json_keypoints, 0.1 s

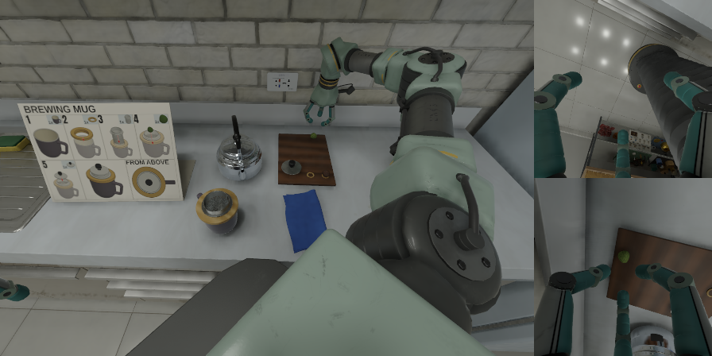R 457 -684 115, 13 -14 -98, -42 89 -18, 39, tips 0 -27 146, 23 14 146, -24 14 147. L 362 207 253, 0 0 -100, 12 -99 0, 117, tips 0 67 147, 57 -33 147, -57 -33 147. Base. Head -44 48. Camera 82 -56 574, 48 -46 -75, -69 -72 0
{"right": {"points": [441.1, -667.3, 232.6, 469.5, -709.7, 120.1, 444.7, -657.7, 109.5], "thumb": [0.0, -27.5, 146.5], "index": [23.3, 13.7, 146.2], "middle": [-23.7, 13.9, 146.6]}, "left": {"points": [361.6, 206.5, 373.3, 370.2, 138.6, 253.3, 353.8, 274.4, 253.2], "thumb": [0.0, 66.5, 147.0], "index": [57.5, -33.2, 147.0], "middle": [-57.5, -33.0, 147.0]}, "base": [0.0, 0.0, 0.000], "head": [-0.761, 0.846]}

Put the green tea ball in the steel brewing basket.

{"right": {"points": [442.5, -668.6, 223.0, 471.0, -711.0, 110.5, 446.1, -658.9, 99.9], "thumb": [0.0, -27.6, 146.7], "index": [23.7, 13.6, 146.2], "middle": [-24.4, 13.5, 146.0]}, "left": {"points": [361.8, 206.4, 373.3, 370.3, 138.4, 253.3, 353.9, 274.2, 253.2], "thumb": [0.0, 66.2, 147.0], "index": [57.8, -33.3, 146.9], "middle": [-57.8, -33.1, 147.0]}}
